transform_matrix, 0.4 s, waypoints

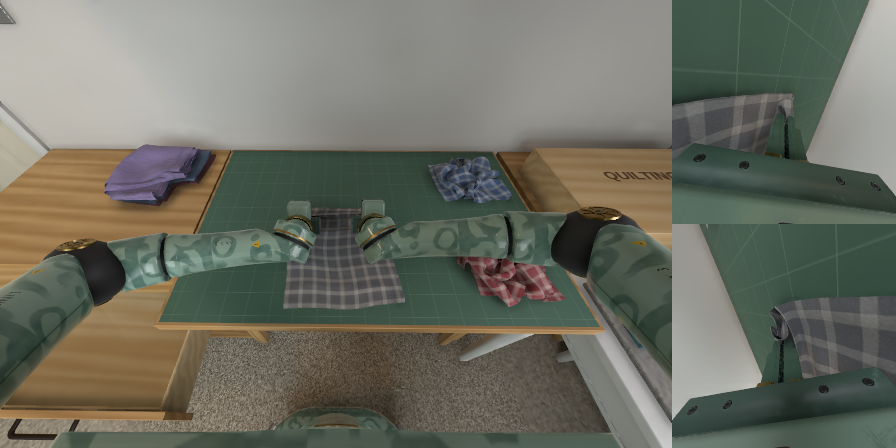R 589 -80 821, 81 0 -59, -59 0 -81, 3. L 586 81 820, 81 -1 -59, 59 -1 81, 2. Base. Head 0 52. Camera 159 0 1323, 62 0 -78, 0 -100 0
right matrix: -0.002 -0.588 0.809 0.589 -1.000 0.005 0.001 -0.080 -0.004 -0.809 -0.588 0.821; gripper: 0.003
left matrix: 0.014 0.589 0.808 0.586 1.000 -0.011 -0.010 0.081 0.003 0.808 -0.589 0.820; gripper: 0.002
base: 0.000 0.000 0.000
head: 0.002 0.901

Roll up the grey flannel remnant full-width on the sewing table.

right matrix: -0.003 -0.587 0.809 0.589 -1.000 0.004 0.000 -0.081 -0.003 -0.809 -0.587 0.824; gripper: 0.007
left matrix: 0.012 0.589 0.808 0.586 1.000 -0.009 -0.008 0.081 0.003 0.808 -0.589 0.821; gripper: 0.010
head: 0.002 0.902
